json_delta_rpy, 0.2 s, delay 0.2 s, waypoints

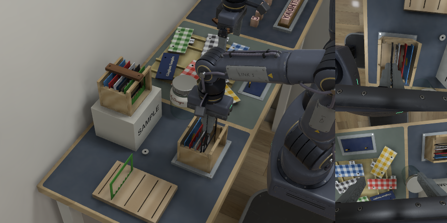R 377 4 254, 0 0 -100, 0 100 0, 110. L 331 249 141, 0 -1 -100, 100 0 0, 2. Base. Camera 54 1018 1027, 33 -62 -71, -89 -46 0

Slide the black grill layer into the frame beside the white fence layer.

{"right": {"position": {"x": -0.1, "y": 0.4, "z": -0.1}}, "left": {"position": {"x": -0.6, "y": 0.3, "z": -37.2}, "rotation": {"roll": -1.0, "pitch": -0.6, "yaw": 0.0}, "grip": 0.03}, "base": {"forward": -0.2, "left": 0.1, "turn_left": 0.0}}
